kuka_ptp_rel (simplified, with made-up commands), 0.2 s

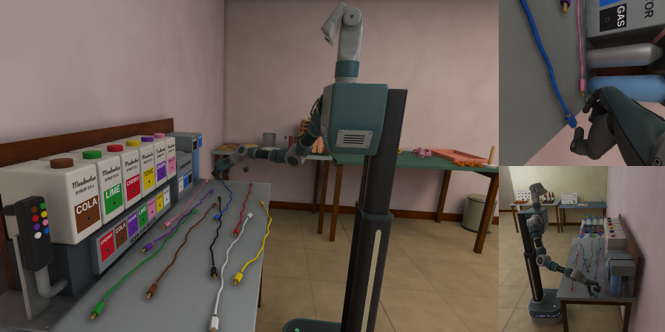R joints 20 36 12 58 56 -41 -90, 607 -557 848, 39 -52 -76, 81 59 1, 16, tips 17 25 106, 17 69 108, 7 43 74, -10 40 66, -21 39 60. Torso joints 781. Base. Camera 260 977 1290, 11 -97 -23, -99 -12 3

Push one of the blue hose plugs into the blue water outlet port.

PTP_REL {A1 0.96, A2 -0.58, A3 -0.46, A4 -3.06, A5 0.75, A6 1.34, A7 -1.95}
GRIP(16.3)
